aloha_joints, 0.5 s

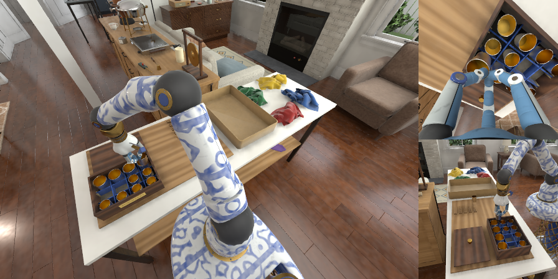R joints 5 35 36 97 -27 59 -50, 509 160 154, 0 -7 -100, -3 100 -7, 0, tips 0 -8 146, 2 5 143, -4 4 145. Torso joints 536. Base. Camera 4 109 756, 53 -35 -77, -55 -83 0
[0.083, 0.607, 0.630, 1.688, -0.477, 1.024, -0.872, 0.00, 0.000, -0.008, 0.146, 0.002, 0.005, 0.143, -0.004, 0.004, 0.145, 0.536, 0.000, 0.000, 0.000]

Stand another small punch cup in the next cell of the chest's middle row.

[-0.212, 0.706, 0.600, 1.516, -0.495, 1.132, -0.613, 0.09, 0.000, 0.010, 0.135, -0.014, -0.007, 0.130, 0.015, -0.010, 0.129, 0.536, 0.000, 0.000, 0.000]
